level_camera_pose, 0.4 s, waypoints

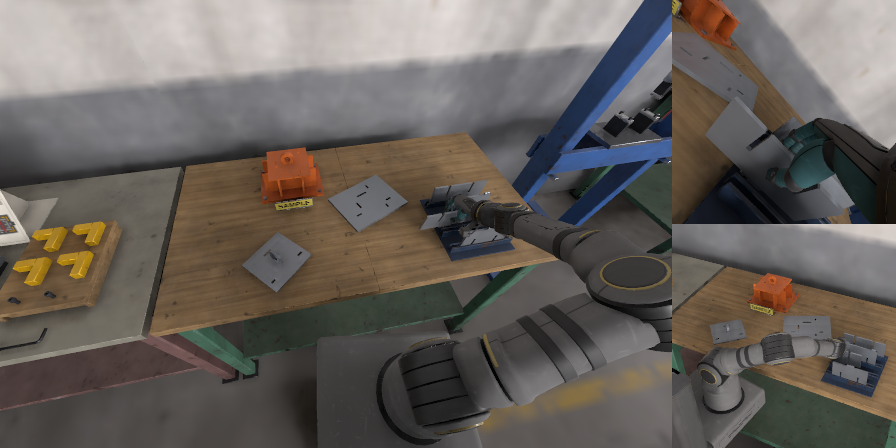R 352 628 521, -5 97 24, -21 -25 94, 15, tips 13 25 105, 20 53 105, 6 52 105. Base. Camera 696, 0 79 61, 100 0 0
R588657380495597524479475594015t500500500i500500500m500500500 B500500500

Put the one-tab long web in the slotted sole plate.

R588657380496598520479479595014m500502500
